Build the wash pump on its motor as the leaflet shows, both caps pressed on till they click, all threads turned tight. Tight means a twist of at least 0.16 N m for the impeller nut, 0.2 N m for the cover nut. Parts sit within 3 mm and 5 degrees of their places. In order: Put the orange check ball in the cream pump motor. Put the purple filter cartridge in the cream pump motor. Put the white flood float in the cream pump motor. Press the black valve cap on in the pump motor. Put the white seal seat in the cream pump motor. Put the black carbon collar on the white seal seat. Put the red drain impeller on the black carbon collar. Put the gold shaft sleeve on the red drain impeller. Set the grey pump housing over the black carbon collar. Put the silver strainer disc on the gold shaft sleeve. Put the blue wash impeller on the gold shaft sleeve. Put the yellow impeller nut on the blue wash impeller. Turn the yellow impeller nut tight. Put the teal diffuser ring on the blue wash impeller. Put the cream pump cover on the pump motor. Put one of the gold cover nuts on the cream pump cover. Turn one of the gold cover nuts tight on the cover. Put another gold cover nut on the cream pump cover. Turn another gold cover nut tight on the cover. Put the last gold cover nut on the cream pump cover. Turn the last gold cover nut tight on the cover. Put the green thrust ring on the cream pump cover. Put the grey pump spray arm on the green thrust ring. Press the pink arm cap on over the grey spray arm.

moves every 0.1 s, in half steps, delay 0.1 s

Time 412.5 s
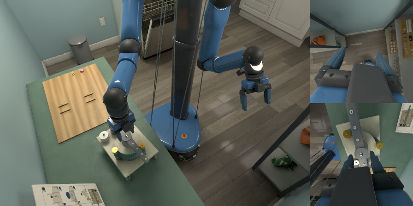C551 R458678360500600500421500439050e464634438 L604675385522588459403515479094e562674464

R450498569486522502500
R444504582482524500497
R436506594479526501500
R431510600480526504500
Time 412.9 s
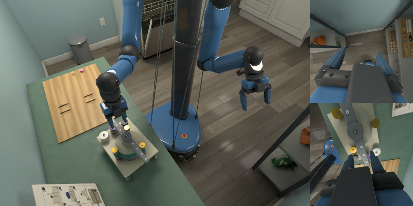C551 R448678374498599488413493452050e460654457 L604674386522588459403515479094e562674464

R430514602485522504500
R430522602489520504500
R430528602493524501500
R432530603498528499497
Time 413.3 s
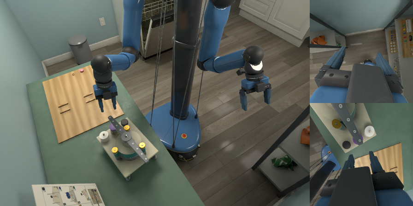C551 R433682397493597478406486469047e458666478 L604674386522588459403515479094e562674464

R434532604503528499500
R433534606505528498500
R431534605507530499500
R431534605508530497500
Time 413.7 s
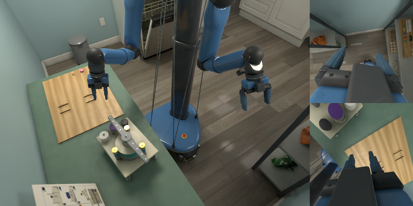C551 R418689419490598481401488489044e458671493 L604674386522588459403515479094e562674464

R433534606508530497500
R435534606509532495497
R435534606510534493500
R436534605510534493500
